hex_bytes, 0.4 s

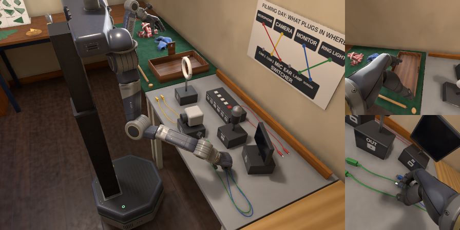R 216 977 720, -2 99 11, 96 -1 27, 22, tips 15 28 124, 24 65 125, 6 65 126, -10 40 66, -22 39 60. L -96 650 1513, 36 91 -22, -51 0 -86, 96, tips 15 12 123, 21 -106 124, 4 -106 125, -13 -107 122, -28 -104 102. Base. Camera 1011, -1 67 75, 100 1 0

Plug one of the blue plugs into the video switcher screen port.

7FD7A380D800800800BE5800800800800800800800800800800800800800800800808803802800800800000800800800800800800800800800800800800800800800800800800
